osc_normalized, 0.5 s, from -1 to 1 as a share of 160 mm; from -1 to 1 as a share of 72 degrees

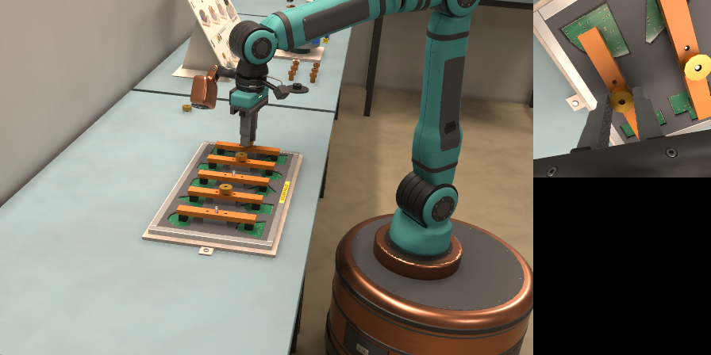R 564 309 62, 0 0 -100, 32 95 0, 24. Camera 462 1683 647, 4 -90 -44, -100 -7 6

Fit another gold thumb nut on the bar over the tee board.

[-0.004, -0.001, -0.002, -0.001, 0.001, -0.823, 1.00]
